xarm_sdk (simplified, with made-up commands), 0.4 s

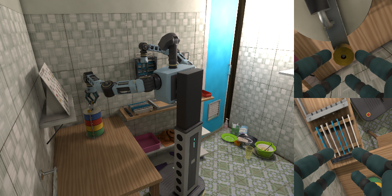R 404 -20 450, 0 0 -100, -80 60 1, 22, tips 19 -19 131, 19 19 131, -19 19 131, -19 -19 131. L 574 429 256, -1 0 -100, 78 63 -1, 30, tips 18 23 131, 19 -23 131, -19 -10 127, -19 10 127. Base. Camera -806 987 817, 71 -60 -37, -66 -75 -5
right.set_servo_cartesian([404.0, -19.9, 450.3, 179.7, 0.0, -126.5])
right.set_gripper_position(170)
right.move_thumb(18.5, -19.1, 130.7)
right.move_index(18.6, 19.4, 131.3)
right.move_middle(-18.6, 19.1, 130.8)
right.move_ring(-18.6, -19.1, 131.0)
left.set_servo_cartesian([574.5, 429.4, 256.4, -179.6, 0.0, 128.9])
left.set_gripper_position(226)
left.move_thumb(18.4, 23.2, 131.0)
left.move_index(18.6, -22.8, 131.0)
left.move_middle(-18.6, -10.3, 127.4)
left.move_ring(-18.6, 10.5, 127.3)
base.move(0.0, 0.0, 0.0)

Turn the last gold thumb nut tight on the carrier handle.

right.set_servo_cartesian([403.9, -19.8, 450.3, 179.7, -0.1, -126.5])
right.move_thumb(18.5, -19.9, 130.8)
right.move_middle(-18.6, 18.5, 130.8)
right.move_ring(-18.6, -19.5, 131.0)
left.set_servo_cartesian([581.2, 445.8, 256.4, -180.2, 0.1, 185.9])
left.set_gripper_position(232)
left.move_thumb(18.5, 23.5, 131.0)
left.move_middle(-18.6, -21.5, 130.6)
left.move_ring(-18.6, 22.2, 131.1)
base.move(0.0, 0.1, 0.0)
